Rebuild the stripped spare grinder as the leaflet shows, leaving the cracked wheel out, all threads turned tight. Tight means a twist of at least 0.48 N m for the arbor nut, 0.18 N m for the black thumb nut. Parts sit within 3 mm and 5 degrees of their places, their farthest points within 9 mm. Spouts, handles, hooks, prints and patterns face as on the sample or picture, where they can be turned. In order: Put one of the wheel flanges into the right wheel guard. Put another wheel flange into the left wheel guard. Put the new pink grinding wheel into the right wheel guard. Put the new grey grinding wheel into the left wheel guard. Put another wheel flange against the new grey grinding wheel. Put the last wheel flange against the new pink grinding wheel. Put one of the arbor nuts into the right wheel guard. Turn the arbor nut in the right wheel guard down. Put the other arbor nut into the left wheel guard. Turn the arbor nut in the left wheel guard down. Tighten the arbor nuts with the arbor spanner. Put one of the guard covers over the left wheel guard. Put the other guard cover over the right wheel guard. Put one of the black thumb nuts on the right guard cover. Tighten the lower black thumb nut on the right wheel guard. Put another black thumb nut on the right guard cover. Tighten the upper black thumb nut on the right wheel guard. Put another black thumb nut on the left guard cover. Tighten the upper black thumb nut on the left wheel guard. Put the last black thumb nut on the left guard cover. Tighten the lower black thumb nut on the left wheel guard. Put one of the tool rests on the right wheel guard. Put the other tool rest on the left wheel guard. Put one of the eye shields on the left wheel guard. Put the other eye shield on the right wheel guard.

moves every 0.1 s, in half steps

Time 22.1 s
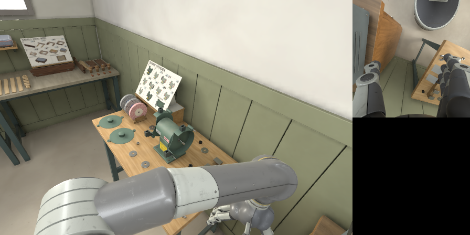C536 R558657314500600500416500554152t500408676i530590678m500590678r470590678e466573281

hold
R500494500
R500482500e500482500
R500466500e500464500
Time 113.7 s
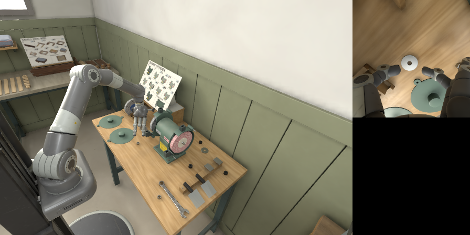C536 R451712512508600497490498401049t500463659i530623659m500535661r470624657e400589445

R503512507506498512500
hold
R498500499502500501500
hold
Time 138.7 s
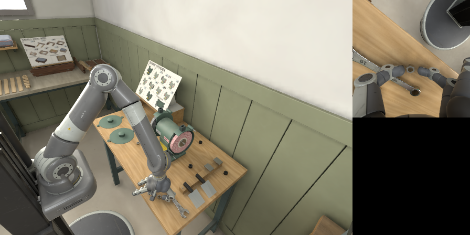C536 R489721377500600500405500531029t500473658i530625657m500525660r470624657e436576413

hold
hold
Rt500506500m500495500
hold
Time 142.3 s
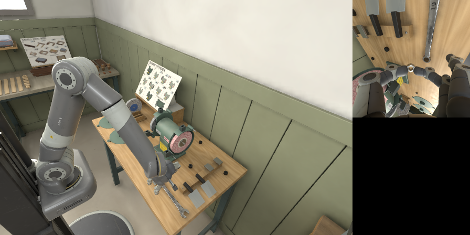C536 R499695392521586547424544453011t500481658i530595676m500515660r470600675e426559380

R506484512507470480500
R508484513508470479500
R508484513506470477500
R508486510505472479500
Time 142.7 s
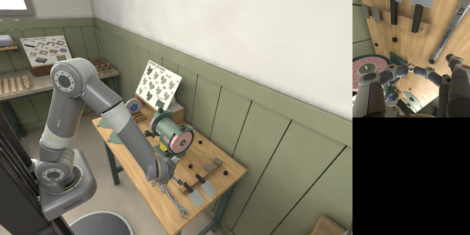C536 R501691395522580556445558439011t500481658i530595676m500515660r470600675e427559377

R508486510505472479500
R508486513506470477500
R508486513506470477500
R509488511506472477500
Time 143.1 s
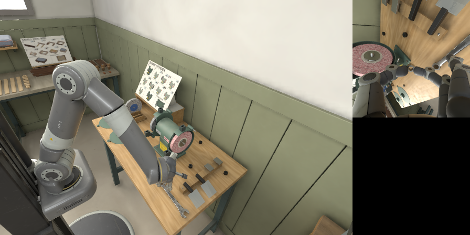C536 R503688398522574564471567432011t500481658i530595676m500515660r470600675e429560375

R509488511505472476500
R508488513505472476500
R508488513505472479500
R509488511506472477500
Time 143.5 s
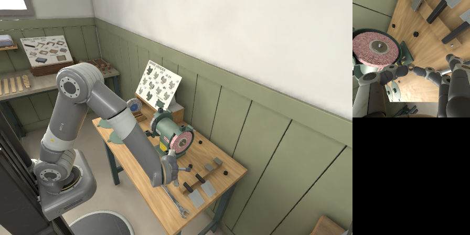C536 R505685401520568571498573431011t500481658i530595676m500515660r470600675e432562373

R509490511506472477500
R508490513506472477500
R511490512506472477500
R511490512506474477500
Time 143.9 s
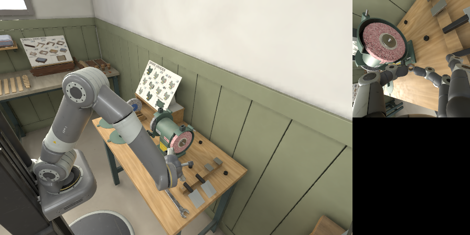C536 R507683403515561577526573437011t500481658i530595676m500515660r470600675e436564371

R510490514507474476500
R510490514507472476500
R511492512506472477500
R512494514509474477500
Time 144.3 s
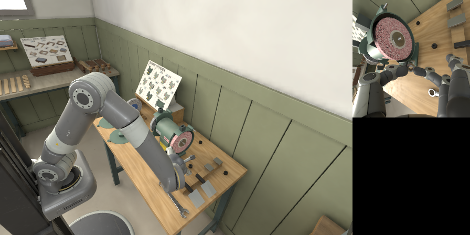C536 R509680407509555583551569449011t500481658i530595676m500515660r470600675e441567369

R511494515509474477500
R511494515509472477500
R511494515509472477500
R513494516511474478500
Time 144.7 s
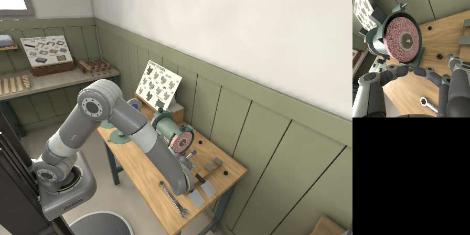C536 R512679410500548588572561466011t500481658i530595676m500515660r470600675e447571366

R513496516511474478500
R513498516511474478500
R515498518513474478500
R515498518515474479500
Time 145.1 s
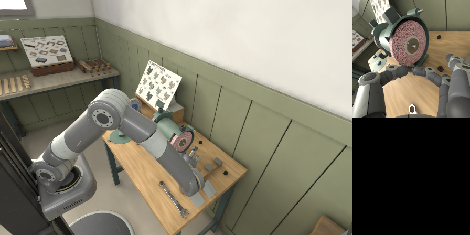C536 R515678414489541591586549488011t500481658i530595676m500515660r470600675e454577362

R513500519514474480500
R515502520514474480500
R515504520517474480500
R516504519518474481500
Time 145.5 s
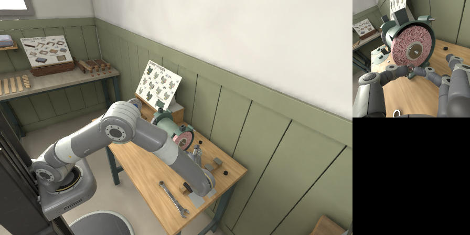C536 R518679419476533591593535512011t500481658i530595676m500515660r470600675e462586359

R515504520518474481500
R517504524518476481500
R517504524519476484500
R520502524520474485500
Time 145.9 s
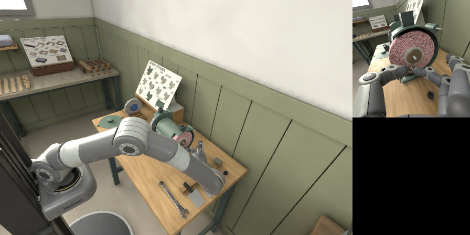C536 R521679424462524589592519534011t500481658i530595676m500515660r470600675e470598356

R522504525523476485500
R517504524524478487500
R511500522519482491500
R507498515512490494500
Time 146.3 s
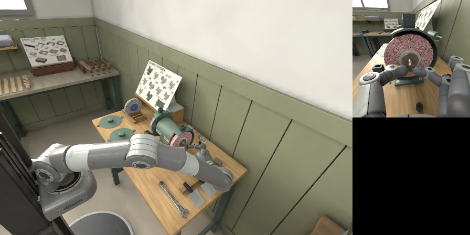C536 R524679429450515585586505550011t500481658i530595676m500515660r470600675e477614355

R501498506507496497500
hold
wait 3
R500500500
hold
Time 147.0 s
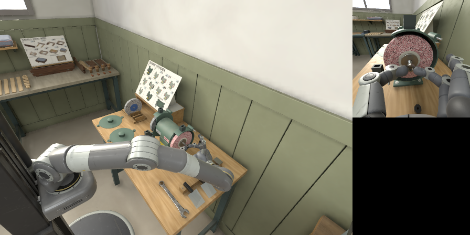C536 R524679429449514585586503551011t500481658i530595676m500515660r470600675e478616355

hold
R499500502
R496498502
R495498504
R497498505
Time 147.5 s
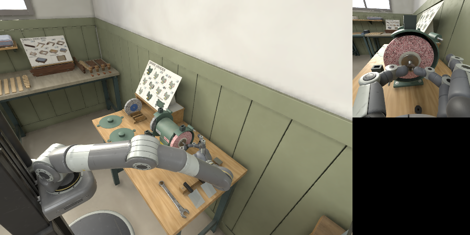C536 R523679429449514585586503551011t500481658i530595676m500515660r470600675e478615355

R497500505
R495500507
R494500508
R493500507
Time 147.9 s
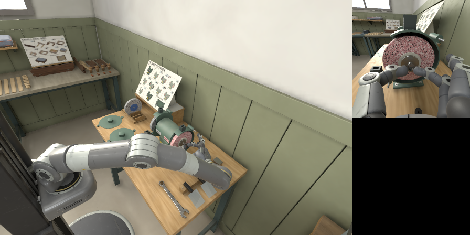C536 R523679431449514585586503551011t500481658i530595676m500515660r470600675e478614356

hold
hold
R499498502
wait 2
R499498502
R498498503
R495498507
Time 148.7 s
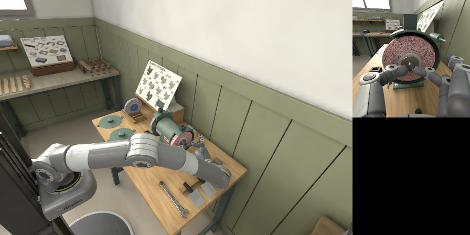C536 R522679431449514585586503551011t500481658i530595676m500515660r470600675e477614356

hold
R497500500498500503500
R499502502494500508500
R500502500490502517500
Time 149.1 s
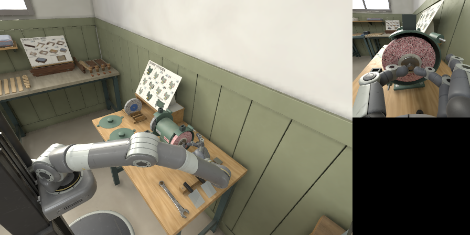C536 R522679432449514585586507551011t500481658i530595676m500516660r470600675e477613357

R500502500484504526500
R500502500479506537500
R499502502473508545500
R499502502473506545500m500489494
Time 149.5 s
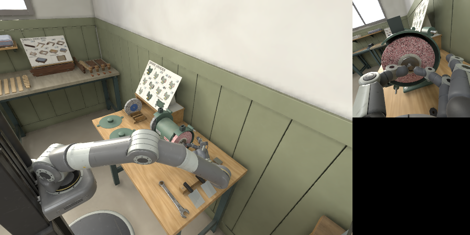C536 R522679432449513585582537544011t500481658i530595676m500516661r470600675e478613361

R500500500476506537500
R498500499487504522500
hold
hold
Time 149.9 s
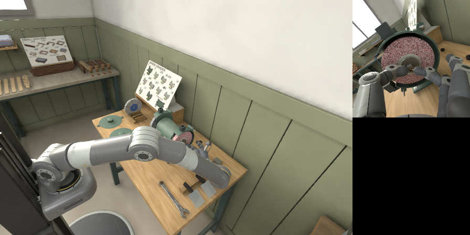C536 R522679432449513585574556537011t500481658i530595676m500516661r470600675e478613363

Rt500504498m500491496
R499500502t500501500m500497499
Rt500499500m500501500
Rt500498500m500502500
Rt500496500m500504500
Rt500495500m500505500
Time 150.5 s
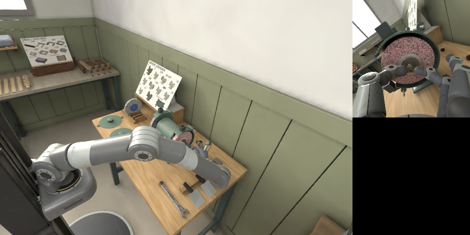C536 R522679432449513585575556537016t500479658i530595676m500518661r470600675e478613363

Ri500511494m500505500r500509494
Rt500498500i500519489m500503499r500514491
Ri500522486r500519487
Ri500519487r500516489
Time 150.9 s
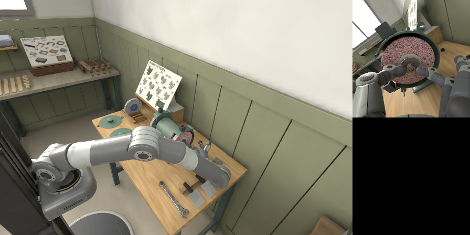C536 R522679432449513585575556537022t500476657i530610667m500522660r470612667e478613363

Ri500513491r500512491
R497500500i500507495
R497500500500498500500i500504497r500503497
R498504503507492500500
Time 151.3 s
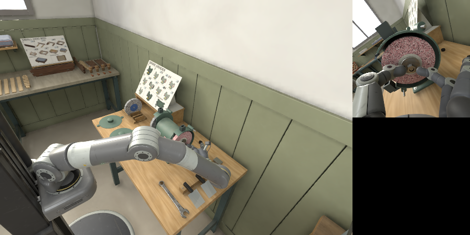C536 R521679432447513584574555538022t500476658i530624658m500522660r470623659e478613363

R497508505516488502500r500501499
R497512505519484504500r500504496
R498510503519484504500
R501514506513490502500r500504496
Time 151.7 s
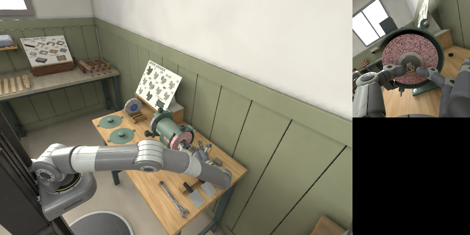C536 R521681433438500579568550553023t500476658i530625657m500522660r470622659e482626361

R504514508r500504496
R511492512
R516470516r500503497
R501462506t500504499
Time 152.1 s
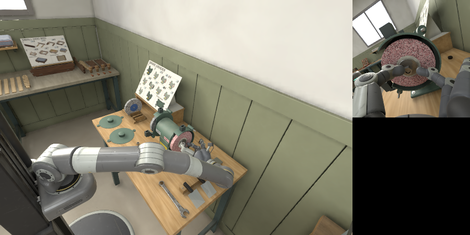C536 R523678435438499578568550554025t500474658i530625657m500522660r470622660e483630362

R480476491
R472504480r500503497
R480530483t500501500
R500540500m500495499
